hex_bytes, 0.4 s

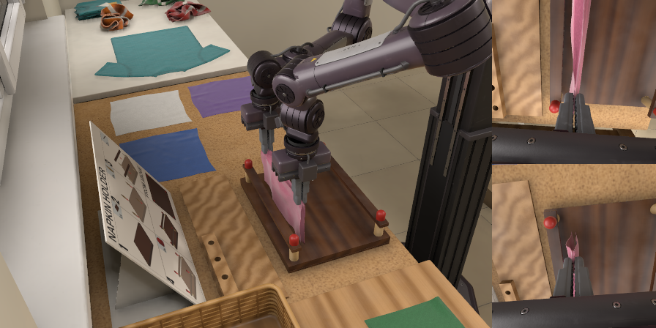R 18 662 991, 0 100 -1, 95 0 31, 2. L 81 664 798, -1 100 1, 95 0 30, 2. Base. Camera 814, -3 58 81, 100 5 0

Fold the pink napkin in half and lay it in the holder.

7FB91596E90880C7FDFFF80792F96190A7E9808FFF800800800
